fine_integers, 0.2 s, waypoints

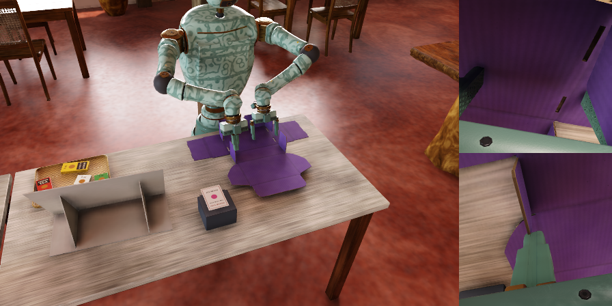R 590 -124 91, 28 1 -96, 2 100 1, 0. L 468 85 17, 30 -3 -95, 9 100 0, 109. Base. Camera 1662 -607 1020, -71 30 -63, 38 92 1
59037,-12410,9089,323,28615,145,0,46847,8459,1743,1224,28303,-178,10946,0,0,0

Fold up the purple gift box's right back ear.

56211,-12295,9917,324,28186,211,22,46994,8580,1298,1065,28222,-95,11000,-9,12,4
